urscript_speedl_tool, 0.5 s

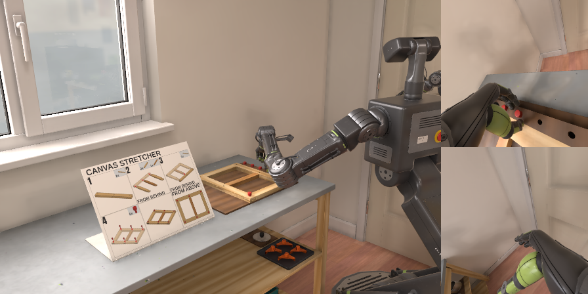R 840 423 2023, -79 61 1, 17 21 96, 96, tips 15 -12 123, 21 106 124, 4 106 125, -13 107 122, -28 104 102. L 202 670 1800, 0 100 0, -5 0 -100, 26, tips 15 -26 124, 24 -68 125, 6 -68 125, -10 -40 66, -22 -39 59. Base. Camera 712, -1 30 95, 100 2 0

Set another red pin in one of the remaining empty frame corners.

speedl(in_tool([0.000, 0.000, 0.000, 0.00, 0.00, 0.00]), a=5) # right
rq_move(0) # right
set_thumb([0.000, 0.000, 0.000]) # right
set_index([0.000, 0.000, 0.000]) # right
set_middle([0.000, 0.000, 0.000]) # right
set_ring([0.000, 0.000, 0.000]) # right
set_little([0.000, 0.000, 0.000]) # right
speedl(in_tool([0.001, 0.000, 0.000, 0.00, 0.00, 0.01]), a=5) # left
rq_move(233) # left
set_thumb([0.000, -0.013, 0.000]) # left
set_index([0.000, 0.015, 0.000]) # left
set_middle([0.000, 0.015, 0.000]) # left
set_ring([0.000, 0.000, 0.000]) # left
set_little([0.000, 0.000, 0.000]) # left
set_base([0.000, 0.000, 0.000])
